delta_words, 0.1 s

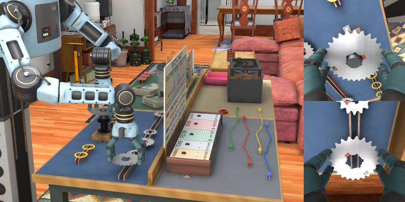R -90 608 1350, 0 100 0, 97 0 -23, 87, tips 19 -51 131, 19 52 131, -19 52 131, -19 -52 131. L -198 541 1676, -1 100 0, -78 -1 63, 105, tips 19 61 132, 19 -61 132, -19 -61 132, -19 61 132. Base. Camera 1482, 0 29 96, 100 1 0

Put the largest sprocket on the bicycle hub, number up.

R right 0 close 15t499513501i500477501m500477501r500521501 L down 2 tipaway 0 close 15t500486503i501521504m501522504r501480504 B500500500
